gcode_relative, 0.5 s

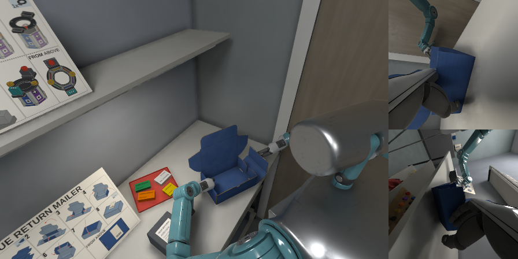R 505 -248 81, 58 25 -78, -11 97 24, 32, tips 15 23 124, 21 70 125, 4 70 125. L 537 91 24, 57 -25 -78, 19 97 -17, 9, tips 11 -37 121, 21 -61 124, 4 -61 124. Base. Camera -23 421 881, 70 -37 -61, -51 -86 -6

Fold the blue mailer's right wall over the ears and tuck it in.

T1 G91 G1 X4.2 Y61.6 Z17.3 A0.0 B0.0 C0.0 S32.2
T2 G91 G1 X0.0 Y0.0 Z0.0 A0.0 B0.0 C0.0 S7.6
T2 M100 (index) 0.0 0.7 -1.0
